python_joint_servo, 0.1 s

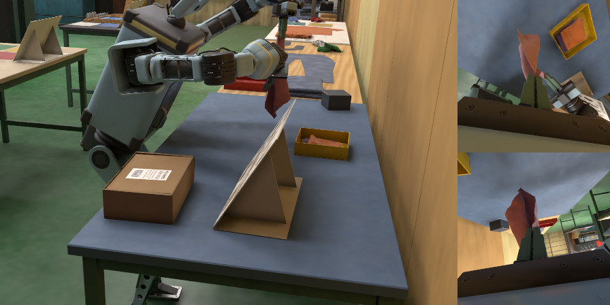R joints 125 33 -94 103 131 -44 -42, 468 33 233, -10 80 -60, -99 -13 0, 2. L joints 147 37 -87 85 124 -102 -89, 487 172 387, -1 -25 -97, 57 -80 20, 2. Torso joints 418. Base. Camera 646 -1947 662, -15 93 -34, 98 18 3
right.servo_j([2.182, 0.578, -1.643, 1.790, 2.285, -0.776, -0.740])
right.gripper.move(0.002)
left.servo_j([2.561, 0.652, -1.522, 1.484, 2.156, -1.772, -1.559])
left.gripper.move(0.002)
torso.move(0.418)
base.move(0.000, 0.000, 0.000)

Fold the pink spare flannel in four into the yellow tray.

right.servo_j([2.237, 0.588, -1.662, 1.785, 2.266, -0.845, -0.699])
right.gripper.move(0.000)
left.servo_j([2.554, 0.652, -1.531, 1.496, 2.161, -1.750, -1.466])
left.gripper.move(0.005)
